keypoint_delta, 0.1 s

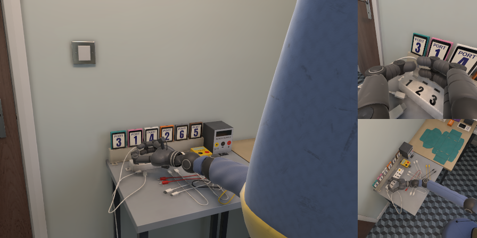R -151 522 1146, -82 10 56, 55 -12 83, 2, tips 0 -14 159, 15 7 158, -15 14 159. Base. Camera 602, 1 31 95, 100 -4 0

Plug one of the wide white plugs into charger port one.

R496504503503495503498496496t500509494i500498499m500492497 B500500500
